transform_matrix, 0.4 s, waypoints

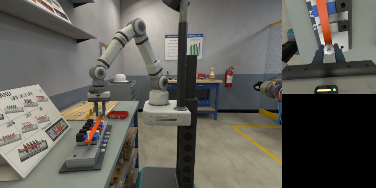R 385 344 100, 0 0 -100, 99 11 0, 26. Base. Camera 89 1102 347, 9 -98 -18, -100 -9 -2
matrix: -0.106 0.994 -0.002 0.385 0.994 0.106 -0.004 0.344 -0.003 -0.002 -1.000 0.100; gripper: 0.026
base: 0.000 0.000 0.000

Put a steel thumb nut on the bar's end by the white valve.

matrix: 0.748 0.664 -0.002 0.386 0.664 -0.748 0.002 0.344 0.000 -0.002 -1.000 0.100; gripper: 0.014
